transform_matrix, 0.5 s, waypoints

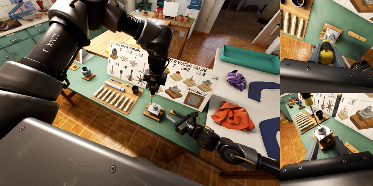R 449 -64 132, 55 72 -43, 79 -61 0, 46. L 513 76 243, 0 0 -100, 2 -100 0, 33. Base. Camera 121 24 706, 58 20 -79, 32 -95 0
right matrix: 0.262 0.790 0.554 0.449 0.335 -0.613 0.716 -0.064 0.905 -0.002 -0.425 0.132; gripper: 0.046
left matrix: 1.000 0.017 -0.003 0.513 0.017 -1.000 -0.003 0.076 -0.003 0.003 -1.000 0.243; gripper: 0.033
base: 0.000 0.000 0.000

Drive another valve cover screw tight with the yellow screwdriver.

right matrix: 0.262 0.790 0.554 0.449 0.335 -0.613 0.716 -0.065 0.905 -0.002 -0.425 0.132
left matrix: 0.377 0.926 0.001 0.539 0.926 -0.377 -0.002 0.074 -0.002 0.002 -1.000 0.240; gripper: 0.000
